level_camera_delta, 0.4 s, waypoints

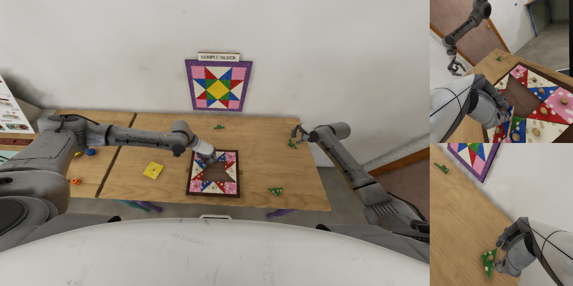R 475 692 473, 0 100 0, -22 0 98, 27, tips 15 29 134, 26 72 136, 7 73 136, -11 44 71. L -43 680 327, 0 100 0, -98 0 19, 4, tips 17 -39 134, 26 -57 136, 7 -61 135, -11 -46 62. Base. Head 2 57. Camera 1558, 0 84 54, 100 0 0

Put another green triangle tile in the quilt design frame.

R500500500500500500501t500499500i500500500m500500500r500500500 L579501446499552500497t500493498i499504499m500504498r500500500 B500500500 E499500
